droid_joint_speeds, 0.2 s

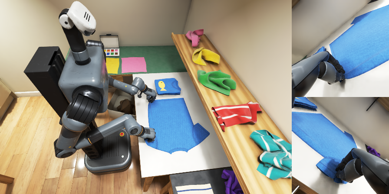R joints -36 13 -27 135 -16 -63 23, 355 -191 827, 0 0 -100, 100 -2 0, 0, tips 15 38 124, 24 50 125, 6 51 124, -13 48 121. L joints -13 21 -39 123 -16 -71 42, 422 114 821, 0 0 -100, -100 1 0, 0, tips 16 -40 124, 24 -53 125, 6 -52 124, -13 -48 121. Torso joints 694. Base. Camera 240 -573 1721, 13 63 -77, 99 -14 5

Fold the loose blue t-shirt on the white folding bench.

[0.15, -0.01, 0.04, 0.08, 0.09, -0.21, -0.04, 1.00, 0.000, 0.000, 0.000, 0.000, 0.000, 0.000, 0.000, 0.000, 0.000, 0.000, 0.000, 0.000, 0.07, -0.02, 0.03, 0.02, 0.05, -0.09, -0.04, 1.00, 0.000, 0.000, 0.000, 0.000, 0.000, 0.000, 0.000, 0.000, 0.000, 0.000, 0.000, 0.000, 0.001, 0.000, 0.000, 0.00]
